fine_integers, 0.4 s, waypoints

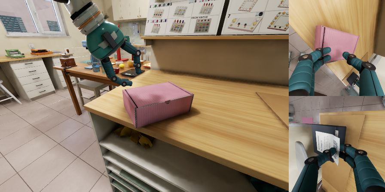R 249 -471 920, -34 -43 -84, 43 73 -54, 1, tips 0 -10 145, 12 8 147, -12 7 146. L 520 -57 968, 20 -53 -82, 29 -77 57, 29, tips 0 24 146, 12 -23 147, -12 -23 147. Base. Head -13 28. Camera 197 -21 1067, 86 -20 -47, -23 -97 0
24931,-47050,91983,-7692,-27116,7714,59,0,-1041,14537,1152,779,14676,-1152,677,14627,52038,-5686,96764,25003,4625,1411,2948,0,2359,14572,1152,-2297,14686,-1152,-2302,14664,0,0,0,-2282,4877

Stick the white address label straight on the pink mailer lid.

24278,-47810,94877,-7688,-27116,7709,14,0,-42,14189,1151,-131,14316,-1152,266,14423,52038,-5688,96765,25003,4625,1410,2920,0,2380,14579,1151,-2302,14681,-1152,-2308,14659,-14,-2,-2,-2270,4880
